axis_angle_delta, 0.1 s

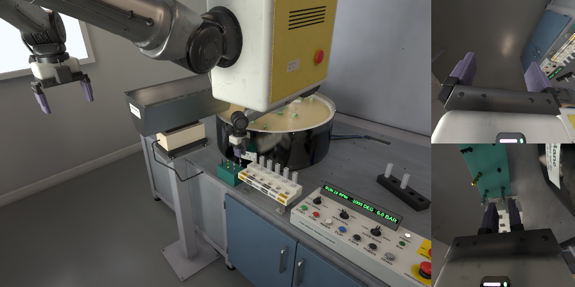R 340 -241 162, 0 0 -100, -5 -100 0, 22. L 313 437 634, 0 0 -100, 0 -100 0, 94. Base. Camera -438 622 858, 65 -59 -48, -69 -72 -6

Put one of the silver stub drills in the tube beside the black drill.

right position: 0.0 0.0 -1.7
left position: 0.0 0.0 0.0
base: 0.0 0.0 0.0
